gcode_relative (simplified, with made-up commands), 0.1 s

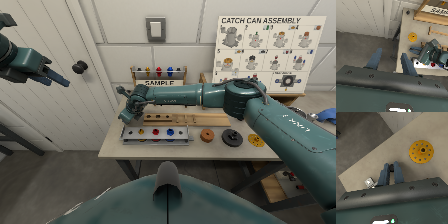R 490 194 33, 22 50 -84, 91 -40 0, 12. L 442 347 262, 49 -4 -87, -10 -100 -1, 50. Base. Head 0 46. Camera 110 0 472, 70 0 -72, 0 -100 0

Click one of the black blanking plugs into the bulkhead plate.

T1 G91 G1 X-2.8 Y-5.9 Z11.9 A0.0 B0.0 C-1.5 S0.0
